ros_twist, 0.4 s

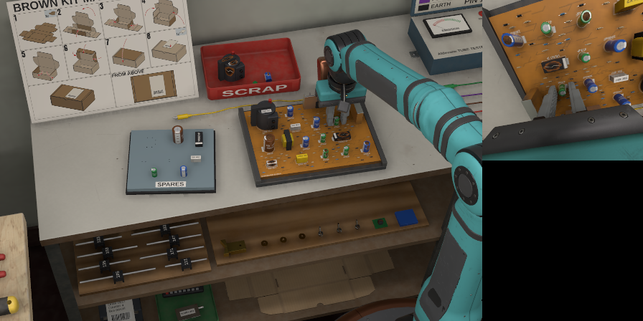R 575 113 839, 0 0 -100, -2 100 0, 23. Camera -687 559 2287, 62 -10 -77, -16 -99 1

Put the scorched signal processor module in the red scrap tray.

twist: {linear: {x: -0.021, y: -0.002, z: 0.098}, angular: {x: 0.00, y: 0.00, z: 0.00}}
gripper: {position: 0.023}
